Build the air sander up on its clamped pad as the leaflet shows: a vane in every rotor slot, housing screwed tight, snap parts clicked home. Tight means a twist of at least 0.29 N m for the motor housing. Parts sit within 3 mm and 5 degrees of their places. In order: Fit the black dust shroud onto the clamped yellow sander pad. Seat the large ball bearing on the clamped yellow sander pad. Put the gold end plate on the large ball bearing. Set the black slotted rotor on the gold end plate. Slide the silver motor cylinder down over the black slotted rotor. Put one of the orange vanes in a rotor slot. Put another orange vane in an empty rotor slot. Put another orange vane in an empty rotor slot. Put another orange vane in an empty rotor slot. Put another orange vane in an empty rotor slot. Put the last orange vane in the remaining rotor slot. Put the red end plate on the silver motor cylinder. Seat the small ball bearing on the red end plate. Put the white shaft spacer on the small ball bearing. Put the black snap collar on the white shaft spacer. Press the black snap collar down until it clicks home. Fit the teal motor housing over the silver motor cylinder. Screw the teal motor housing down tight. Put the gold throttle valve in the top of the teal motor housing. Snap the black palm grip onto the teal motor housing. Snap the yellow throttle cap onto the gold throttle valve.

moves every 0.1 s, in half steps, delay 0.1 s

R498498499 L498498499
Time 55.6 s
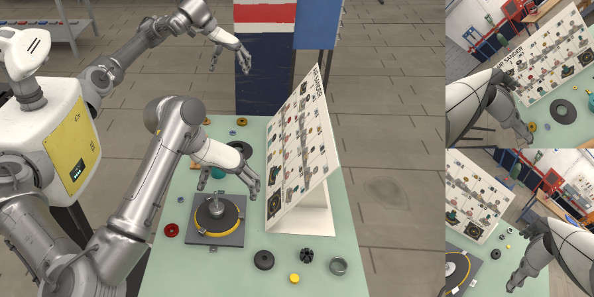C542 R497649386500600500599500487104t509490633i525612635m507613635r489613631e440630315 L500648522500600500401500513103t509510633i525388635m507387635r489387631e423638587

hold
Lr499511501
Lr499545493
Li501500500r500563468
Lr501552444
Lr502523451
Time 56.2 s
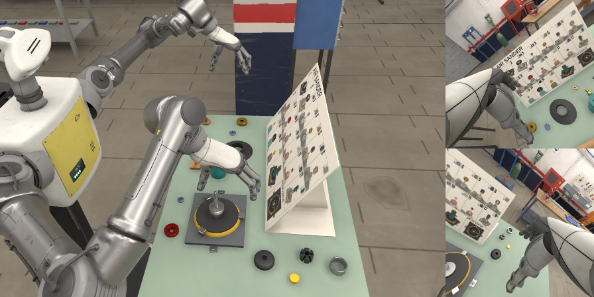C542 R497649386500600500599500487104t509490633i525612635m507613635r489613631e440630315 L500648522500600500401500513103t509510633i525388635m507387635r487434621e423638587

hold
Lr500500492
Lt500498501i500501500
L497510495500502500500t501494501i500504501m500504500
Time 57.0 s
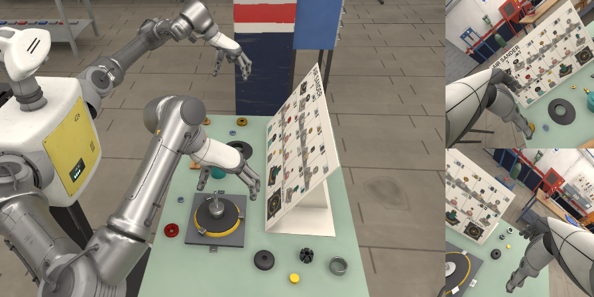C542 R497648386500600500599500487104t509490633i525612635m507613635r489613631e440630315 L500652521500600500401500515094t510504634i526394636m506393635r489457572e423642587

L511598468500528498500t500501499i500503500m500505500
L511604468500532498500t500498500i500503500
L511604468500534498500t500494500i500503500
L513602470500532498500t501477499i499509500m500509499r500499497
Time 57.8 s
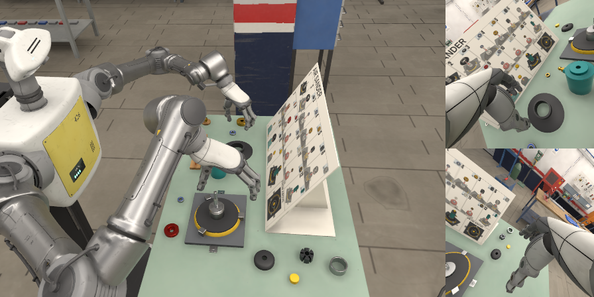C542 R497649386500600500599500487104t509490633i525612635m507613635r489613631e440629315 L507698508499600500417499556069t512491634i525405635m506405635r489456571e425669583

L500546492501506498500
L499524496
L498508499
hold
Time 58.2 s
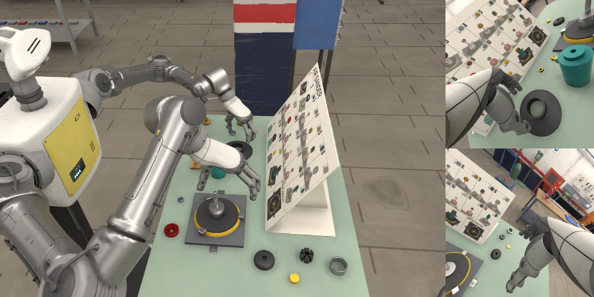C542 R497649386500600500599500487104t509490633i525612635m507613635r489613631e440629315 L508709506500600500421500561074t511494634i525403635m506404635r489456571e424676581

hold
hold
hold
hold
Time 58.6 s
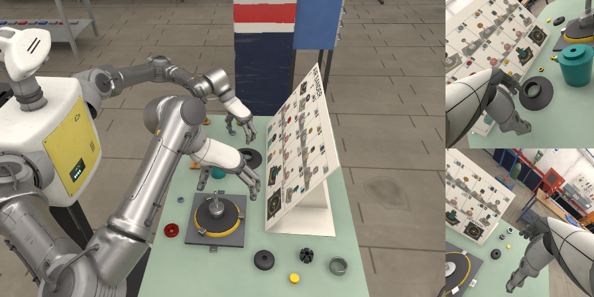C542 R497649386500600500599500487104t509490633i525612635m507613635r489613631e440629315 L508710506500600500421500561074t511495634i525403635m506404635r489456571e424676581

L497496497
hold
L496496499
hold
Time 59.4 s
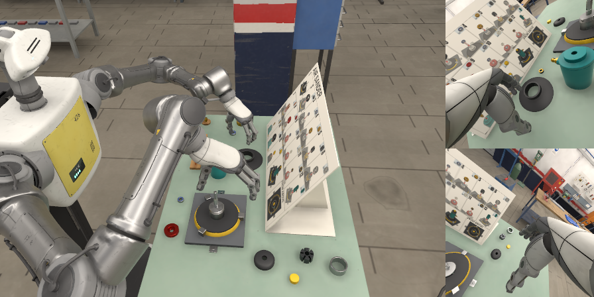C542 R497648386500600500599500487104t509490633i525612635m507613635r489613631e440629315 L508709505501600500421500561074t511495634i525403635m506404635r489456571e426677580

L534498448
L529498458
L517496471
L506496484
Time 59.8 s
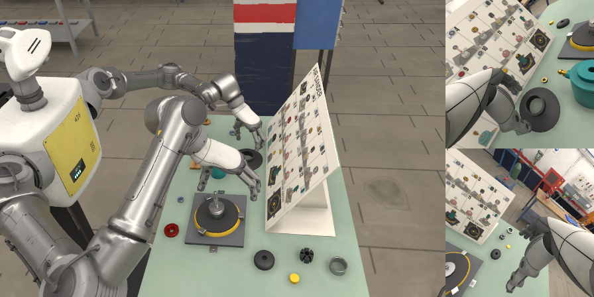C542 R498649386500600500599500487104t509490633i525612635m507613635r489613631e440629315 L516709495500600501421500561074t511495634i525403635m506404635r489456571e436681572

hold
hold
hold
L494516493498500500500
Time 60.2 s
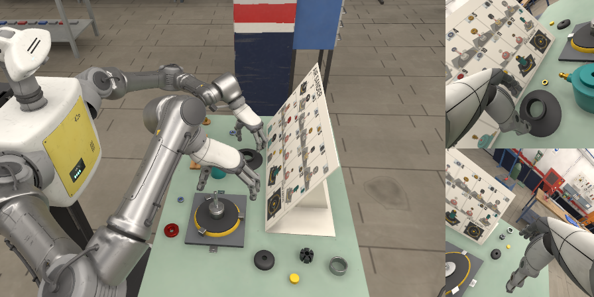C542 R497648386500600500599500487104t509490633i525612635m507613635r489613631e440629315 L516709493500600501421500561074t511495634i525403635m506404635r489456571e437681571

L489534488
L489540488
L492536492500502500500
L492532494
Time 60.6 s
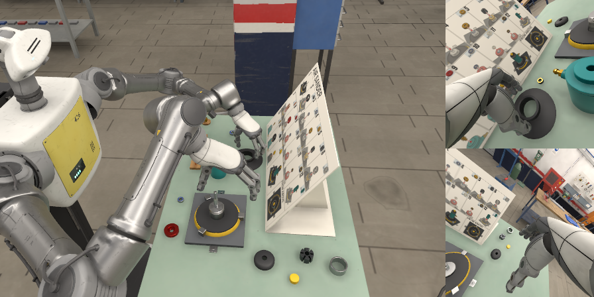C542 R497649386500600500599500487104t509490633i525612635m507613635r489613631e440629315 L515715492500600500421500561075t511495634i525403635m506404635r489456571e436685570

L493526496
L495514497
L498504499
hold
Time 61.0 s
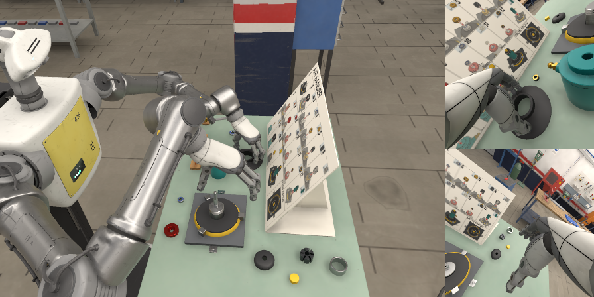C542 R497649386500600500599500487104t509490633i525612635m507613635r489613631e440629315 L514721491500600500421500561075t511495634i525403635m506404635r489456571e435688569

Lt500499500i500502500m500502500
Lt501495500i500505500m500505500
Lt501492500i500508500m500508500
Lt502490500i500510500m500510500
Lt502490500i500510500m500506500
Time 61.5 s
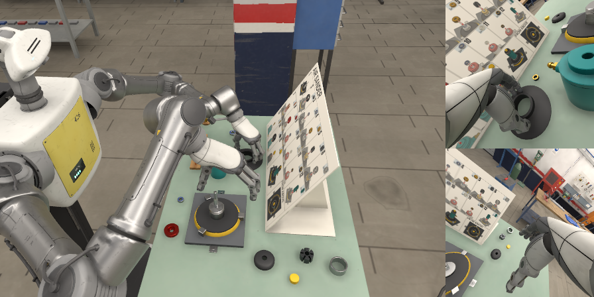C542 R497649386500600500599500487104t509490633i525612635m507613635r489613631e440629315 L514721491500600500421500561065t512490634i525408635m506409635r489456571e434688569

Lt501497500i500505500m500505500
Lt500501500i500501500m500502500
Lt500495499i500503499m500503499r500500499
Lt501486499i499506499m500505499r500500497
Lt501481498i499508499m500507499
Lt501482498r500500497
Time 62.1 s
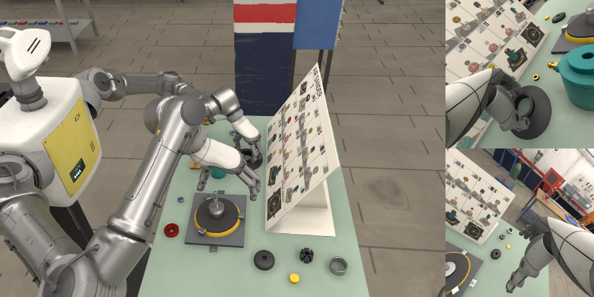C542 R497649386500600500599500487104t509490633i525612635m507613635r489613631e440629315 L514721491500600500421500561054t513486634i526416635m506415635r489456570e434688569

Lt501482497i499510499m500509498r500500497
Lt501482497i499511499r500500497
Lt501482497r500499497
Lt501482498r500499497
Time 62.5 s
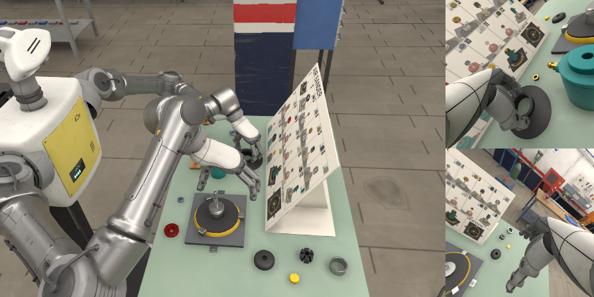C542 R497649386500600500599500487104t509490633i525612635m507613635r489613631e440629315 L514721491500600500421500561052t513485634i526416635m506416635r489456565e434688569

L498496499t501482498r500499497
L498486499t501482498m500508499r500499497
L498470499t501482498
L497452497t501481498r500499498
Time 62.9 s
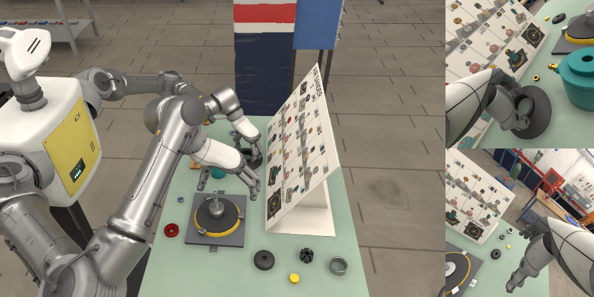C542 R497649386500600500599500487104t509490633i525612635m507613635r489613631e440629315 L514720491500600500421500561052t513485634i526416635m506416635r489455562e435688569

L496436493500502500500t501481497
L492422484500504500500t501481497
L489412474500506500500t501482497
L483410457500510500500t501482497
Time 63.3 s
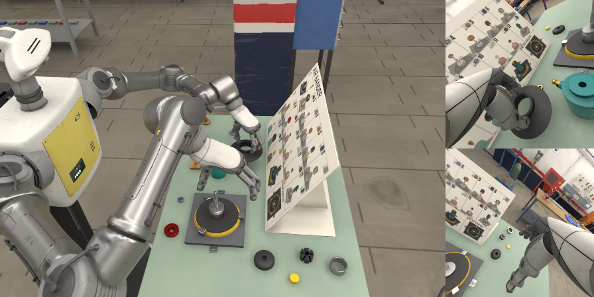C542 R497649386500600500599500487104t509490633i525612635m507613635r489613631e440629315 L513705488500600500422500563052t513485634i526416636m506416635r489454560e439681570

L477414442500510500500t501482497
L469426425500510500500t501482497
L464440414500512500500t501482497e561488446
L464454406500512500500t501482497
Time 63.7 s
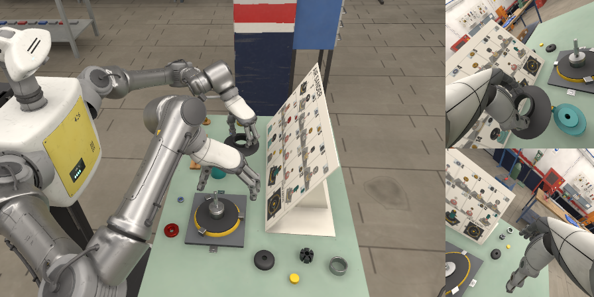C542 R497649386500600500599500487104t509490633i525612635m507613635r489613631e440629315 L508688475500600500427500569052t513485634i526416636m506416635r489454560e449674565

L461468401500510500500t501482497
L460478399500508500500t501482497
L460482399t501482497
L458486397t501482497
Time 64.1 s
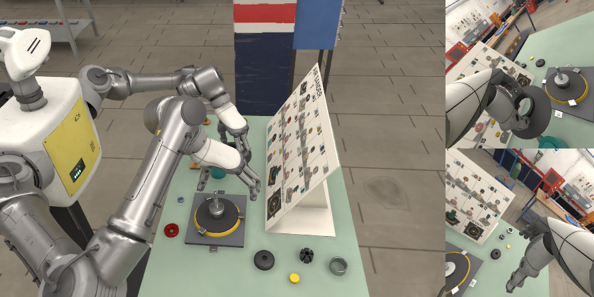C542 R497649386500600500599500487104t509490633i525612635m507613635r489613631e440629315 L500682454500600500432500573052t513485634i526416636m506416635r489454560e462673550

L458490397500502500500t501482498
L461496403t501482498
L463500412t501482498
L470508429t501482497
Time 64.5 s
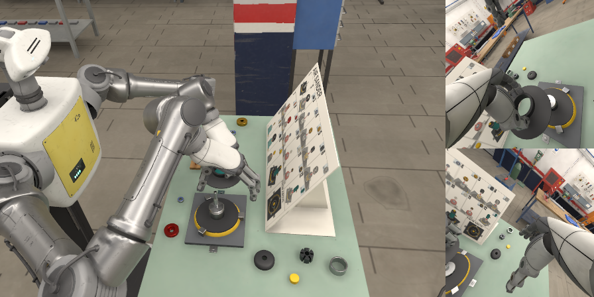C542 R497649386500600500599500487104t509490633i525612635m507613635r489613631e440629315 L492681432500600501433499574052t513485634i526416636m506416635r489454560e472672531

L476516446t501482497
L484526469t501482497
L493534487t501482497
L495544497t501482497
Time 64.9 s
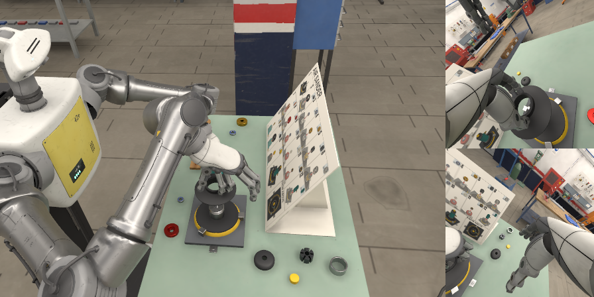C542 R497649386500600500599500487104t509490633i525612635m507613635r489613631e440629315 L488686421500600501433499574052t513485634i526416636m506416635r489454560e475675519

L496552501t501482498
L499554502t501482498
L499550502t501482498
L499540502t501482497
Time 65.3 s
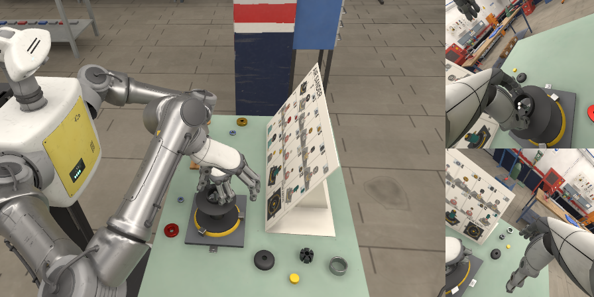C542 R497649386500600500599500487104t509490633i525612635m507613635r489613631e440629315 L487697421500600501433500574052t513485634i526416636m506416635r489454560e472682520

L499528502t501482497
L498514500t501482497
L498504500t501482497
Lt501482498
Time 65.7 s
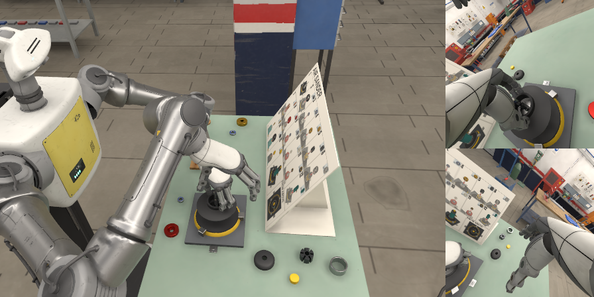C542 R497649386500600500599500487104t509490633i525612635m507613635r489613631e440629315 L488702421500600500433500574052t513485634i526416636m506416635r489454560e469686522

Lt501482498
Lt501482498
Lt501482497
L497498503t501482497
Lt501482497
L499498502t501482497
Lt501482498
L499498502t501482498
Lt501482498
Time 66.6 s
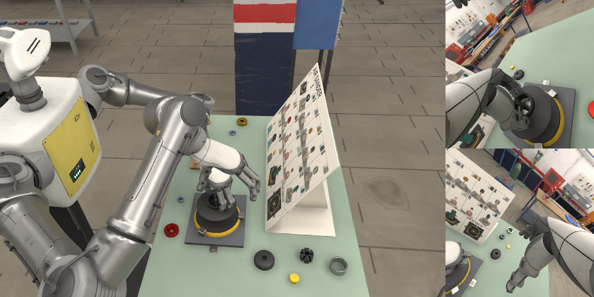C542 R497649386500600500599500487104t509490633i525612635m507613635r489613631e440629315 L488702422500600500433500574052t513485634i526416636m506416635r489454560e469687522

L497502503t501482497
L496506501498500499500t501482497
L496508501t501482497
L496508501t501482498
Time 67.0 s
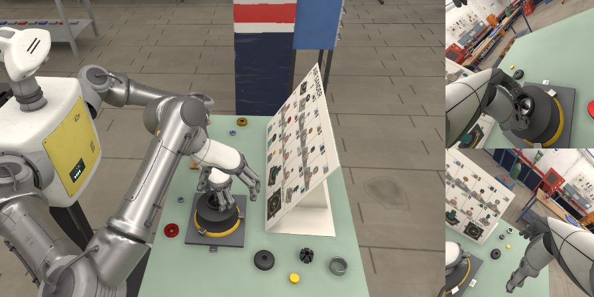C542 R497649386500600500599500487104t509490633i525612635m507613635r489613631e440629315 L487704422501600500433501574052t513485634i526416636m506416635r489454560e468687522

L498508500t501482498
L498510500t501482498
L499510502t501482497
L497510503t501482497
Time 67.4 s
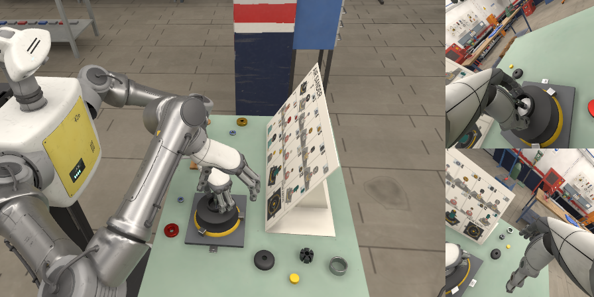C542 R497649386500600500599500487104t509490633i525612635m507613635r489613631e440629315 L487706422501600499433501574052t513485634i526416636m506416635r489454560e467689523

L497510503t501482497
L498510500t500482497
L498508500t500482498
L498508500t500482498
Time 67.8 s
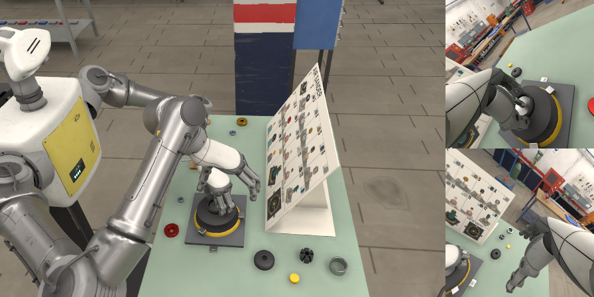C542 R497649386500600500599500487104t509490633i525612635m507613635r489613631e440629315 L487709422501600499433501574052t513485634i526416636m506416635r489454560e466691523

L498510500t500482498
L498510500t500482497
L499508502t500482497
L499508502t500482497
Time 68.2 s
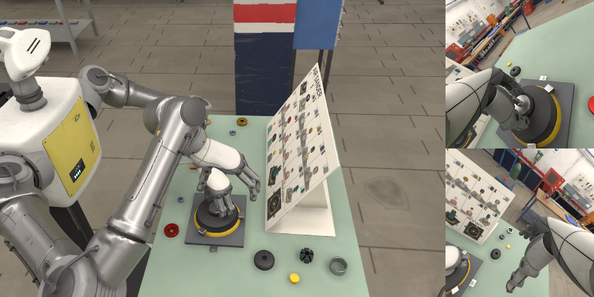C542 R497649386500600500599500487104t509490633i525612635m507613635r489613631e440629315 L487711422501600499433501574052t513485634i526416636m506416635r489454560e465692524

L498510500t500482497
L496510501t500482497
L496508501t500482498
Lt500482498
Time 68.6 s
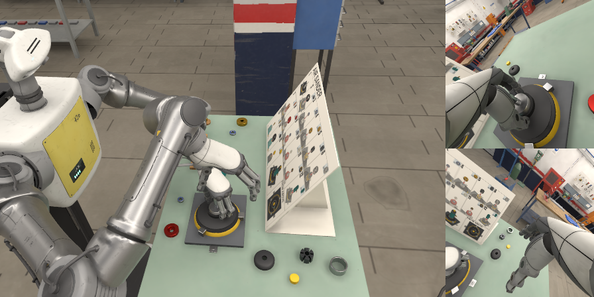C542 R497649386500600500599500487104t509490633i525612635m507613635r489613631e440629315 L487713422501600499433501574052t513485634i526416636m506416635r489454560e464693524

Lt500482498
L499498502t500482497
Lt500482497
Lt500490499i499506499m500504499
L498500500t500499500i500501500m500501500
Lt500501500i500499500m500499500
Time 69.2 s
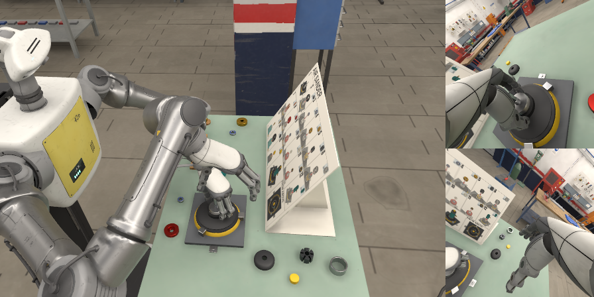C542 R497649386500600500599500487104t509490633i525612635m507613635r489613631e440629315 L487714422501600499433501574053t513485634i526416636m506416635r489454560e464694524

L498498500
L498496500t500501500i500499500m500499500
Li500499500m500499500
L499490502t499504500i500495500m500495500
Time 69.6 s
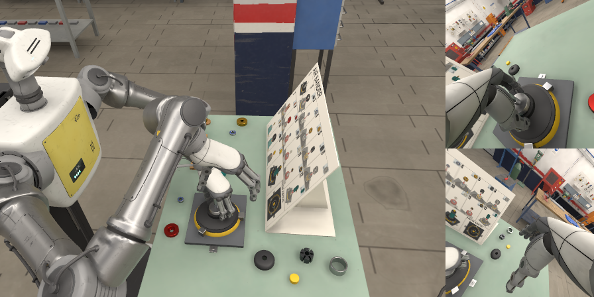C542 R497649386500600500599500487104t509490633i525612635m507613635r489613631e440629315 L487714422501600499433501574057t512487634i526414636m506414635r489454560e464694524

L499480502t499506500i500492500m500492500r500502505
L498472500t499507500i500491500m500491500
L498470500t499504500r500500507
L498474500r500501506
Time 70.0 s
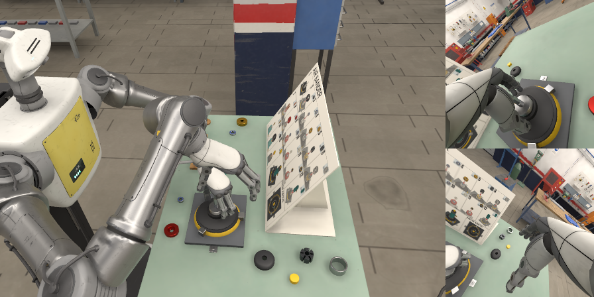C542 R497649386500600500599500487104t509490633i525612635m507613635r489613631e440629315 L487709422501600499433501574072t511494634i526405636m506406635r489456565e466692524

Lr500501505
Lr500501503
hold
hold
hold
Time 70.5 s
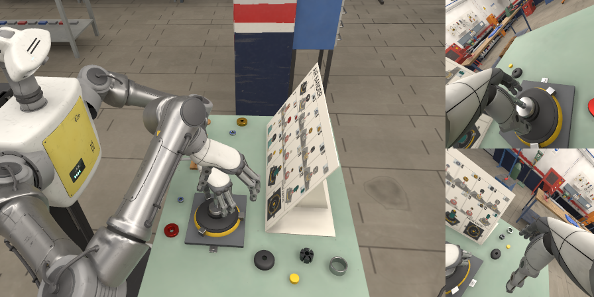C542 R497649386500600500599500487104t509490633i525612635m507613635r489613631e440629315 L487707422501600499433501574074t511495634i526404636m507404635r489456571e467690523

Lt500503500i498496500m499510498
Lt499508500i495490500m499533482
Lt498513499i493486499m500543462r500500501
Lt498512499i493489499m501533451
hold
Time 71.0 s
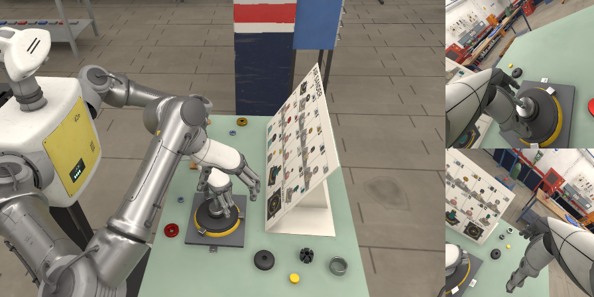C542 R497649386500600500599500487104t509490633i525612635m507613635r489613631e440629315 L487707422501600499433501574071t509505634i520391635m505445606r489456571e467690523

L496498501m501504483
R496498501 Lm500501493
Lm500501495
L496488499t501495501i500503501m500501498
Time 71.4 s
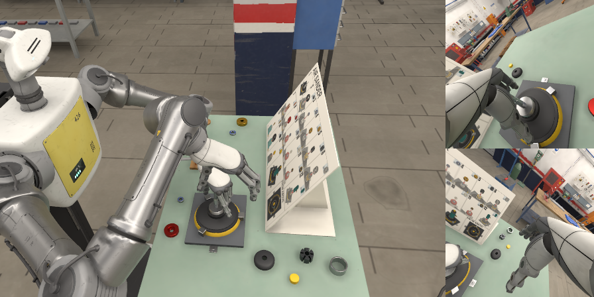C542 R497649386500600500599500487104t509490633i525612635m507613635r489613631e440629315 L487707422500600499433501574073t509510633i517390635m507452580r489456572e467690523

L496472499t501492501i499506501m500500501
L496450499t502490500i500509500m500500501
L496428499t502490500i500510500
L496418501t502490499i500509499
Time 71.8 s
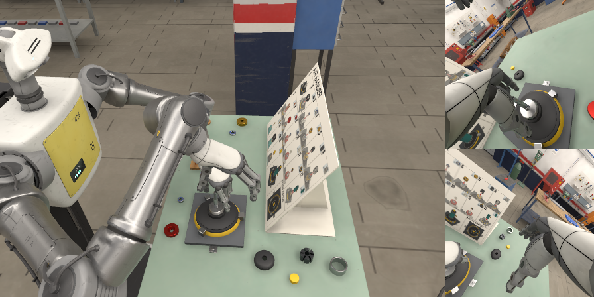C542 R497649386500600500599500487104t509490633i525612635m507613635r489613631e440629315 L487700422500600499433501574058t510500634i516399636m506453580r489456572e468687522

L499424504t502490496i500509496
L502440518t503490492i500510492
L505456538t503490490i500509490
L507472560499500502500t502491492i500509492
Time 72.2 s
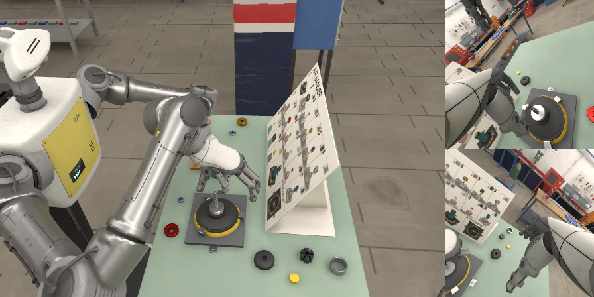C542 R497649386500600500599500487104t509490633i525612635m507613635r489613631e440629315 L488686424501600499433501574037t513486628i517413630m507453580r489456572e473678521

L509488584t502491496
L512502598499500502500t499499502i500502501r500500499
L514512604497500503500t499506503i500501499r501500500
L514518604497500505500t500503499i501503499
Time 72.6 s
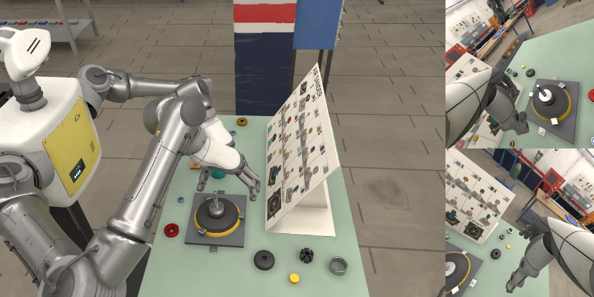C542 R497649386500600500599500487104t509490633i525612635m507613635r489613631e440629315 L490684439500600498433501574026t515478623i517419624m507453580r489456571e468676537

L513522602497500505500t500498497i500502499
L515524601t501495498i500502500
L515526601497500503500t501495499r499500500
L513526602497500505500
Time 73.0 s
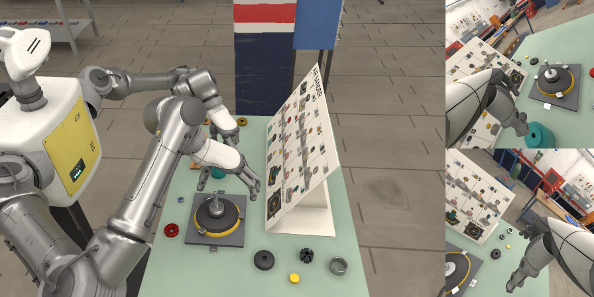C542 R497649386500600500599500487104t509490633i525612635m507613635r489613631e440629315 L494689464497600495433501574025t515479622i517422623m507453580r490456572e453677559

L513526602497498505500
L515526601497498505500t500498500i501505499r500500499e426492560
L515526601497500505500t500500501i500501500r501500500e430492551
L513524600497500503500t500499500i500499500
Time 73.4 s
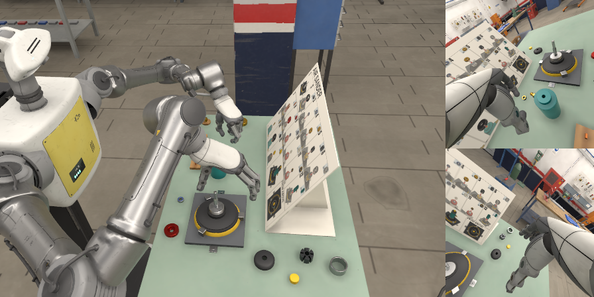C542 R497649386500600500599500487104t509490633i525612635m507613635r489613631e440630315 L497695486493599492432501574021t515476622i517425623m507453580r489456571e436675575

L513524600497500503500
L513526600499500504500r499500500
L515528599499500504500
L515530599499500502500
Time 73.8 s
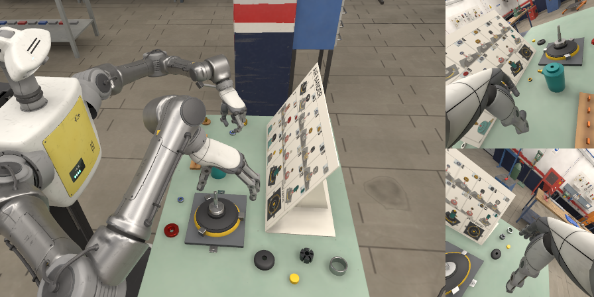C542 R497649386500600500599500487104t509490633i525612635m507613635r489613631e440630315 L500701508491599490433501574021t515476622i517423623m507453580r489457571e422671584

L514534596499500502500
L512538588499498502500
L508540574
L505536554500500502500
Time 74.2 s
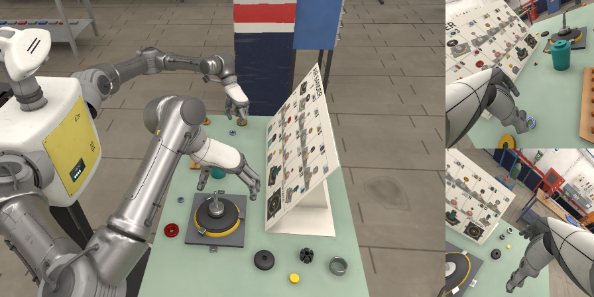C542 R497649386500600500599500487104t509490633i525612635m507613635r489613631e440630315 L504709528489599487432502573021t515476622i517423623m507453580r489457571e414670587

L503530528
L501522510
hold
hold
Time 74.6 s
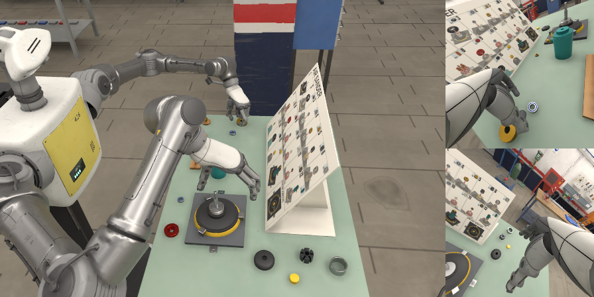C542 R497649386500600500599500487104t509490633i525612635m507613635r489613631e440630315 L505716535488598487432502574021t515476622i517423623m507453580r489457571e412672587

hold
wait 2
L497496497
hold
hold
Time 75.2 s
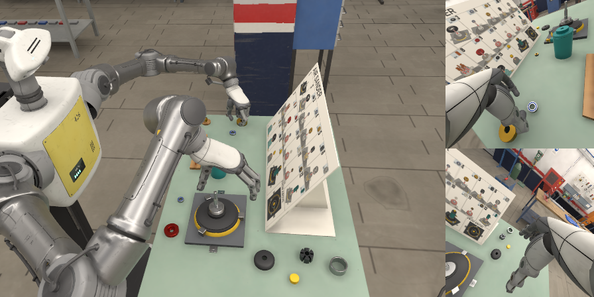C542 R497649386500600500599500487104t509490633i525612635m507613635r489613631e440630315 L505715534488598487432501574021t515476622i517423623m507453580r489457571e412672587

hold
L492516492
L486532485
L484540485
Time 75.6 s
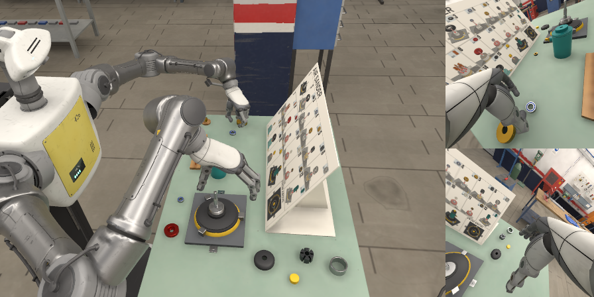C542 R497649386500600500599500487104t509490633i525612635m507613635r489613631e440630315 L504718533488598487432501574021t515476622i517423623m507453580r489457571e412673587

L485538489
L490530492
L494520493
L497514497
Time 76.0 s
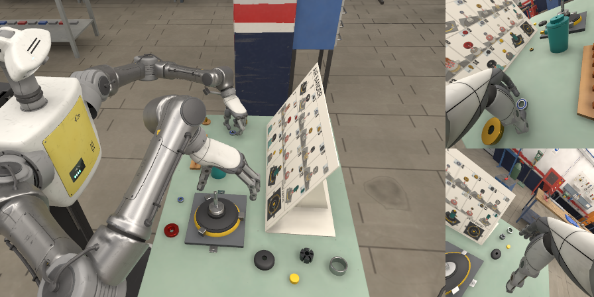C542 R497649386500600500599500487104t509490633i525612635m507613635r489613631e440630315 L502726531488598487432501574021t515476622i517423623m507453580r489457571e410677586

L498510499
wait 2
Lt500501501
Li500500501
Lt500501502
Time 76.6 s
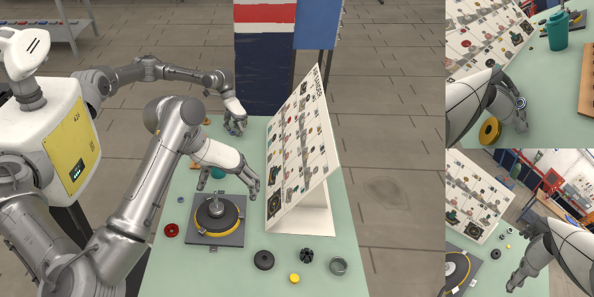C542 R497649386500600500599500487104t509490633i525612635m507613635r489613631e440630315 L502727531488599487432501574021t515475621i517423623m507453580r489457571e409678586

L498502499
L498498499t500499501i500501501
Lt500496500i500505500
Lt501495500
L496500499t501495500i501505500
